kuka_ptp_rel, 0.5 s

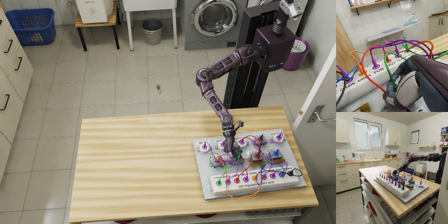R joints 40 82 -55 95 19 -25 138, 561 -452 72, 73 40 -55, 51 -86 5, 0, tips 16 31 89, 16 45 90, 6 37 56, -8 35 50, -18 34 45. Torso joints 634. Base. Camera 1163 -999 1427, -58 18 -79, 33 94 -3

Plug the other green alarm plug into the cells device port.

PTP_REL {A1 -2.46, A2 5.87, A3 0.57, A4 3.12, A5 -1.00, A6 2.59, A7 4.38}
GRIP(12.5)
SET_thumb({thumb_x 0.0, thumb_y -4.7, thumb_z -0.1})
SET_index({index_x -0.3, index_y 5.0, index_z 0.7})
SET_middle({middle_x 0.1, middle_y -2.1, middle_z 3.9})
SET_ring({ring_x 0.1, ring_y 0.2, ring_z 0.5})
SET_little({little_x -0.5, little_y 0.2, little_z -0.3})
